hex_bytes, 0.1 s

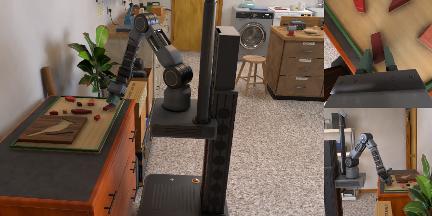R -272 705 1644, -37 74 -56, -83 0 55, 29. Base. Camera 755, 1 41 91, 100 -1 0

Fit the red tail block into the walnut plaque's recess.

8998127E38017E17F2BE0800800800
